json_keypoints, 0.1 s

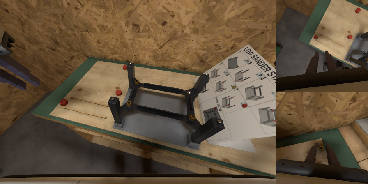R 599 -709 36, 53 -41 -74, -61 -79 0, 34. L 366 338 285, 24 8 -97, 36 -93 1, 27. Base. Head 0 50. Camera 147 0 504, 64 0 -77, 0 -100 0
{"right": {"points": [535.2, -660.4, 125.3, 615.2, -688.1, 36.1, 582.1, -730.9, 36.1]}, "left": {"points": [338.2, 329.1, 401.2, 375.0, 316.4, 285.2, 357.9, 360.3, 284.6]}, "base": [0.0, 0.0, 0.000], "head": [0.001, 0.873]}

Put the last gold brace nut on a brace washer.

{"right": {"points": [535.2, -659.5, 120.4, 615.2, -687.1, 31.1, 582.1, -729.9, 31.1]}, "left": {"points": [338.2, 329.1, 401.4, 375.0, 316.4, 285.5, 357.9, 360.3, 284.9]}}
